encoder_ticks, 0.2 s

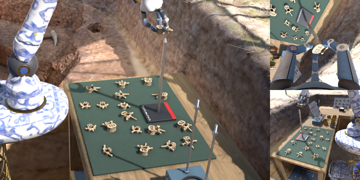R joints -2 17 5 76 -4 68 7, 600 46 436, 35 0 -94, 94 1 35, 33, tips 0 -15 146, 26 15 146, -25 15 146. Torso joints 575. Base. Camera 47 -1475 1110, 25 82 -52, 96 -26 6
2027,2236,2107,2909,2002,2819,2126,33,0,-15,146,26,15,146,-25,15,146,575,0,0,2048

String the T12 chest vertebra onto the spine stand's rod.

2029,2250,2106,2899,2003,2815,2122,18,0,-10,144,7,10,139,-6,11,139,575,0,0,2048
